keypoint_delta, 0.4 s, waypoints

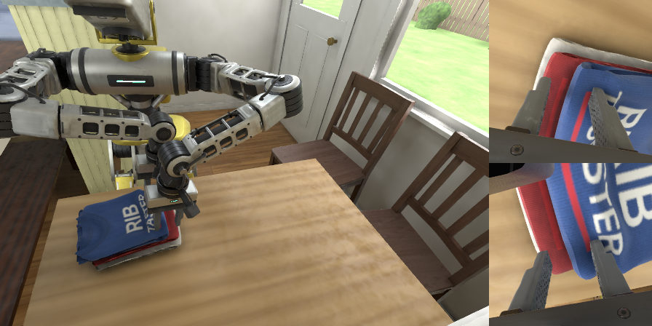R -199 543 496, -14 98 -11, -89 -17 -43, 41. L -149 543 398, -18 98 -5, -88 -18 -44, 41. Base. Camera 1395, 6 64 77, 100 -9 0

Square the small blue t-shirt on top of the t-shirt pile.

R498506500 L500506499500501500500501500 B500500500
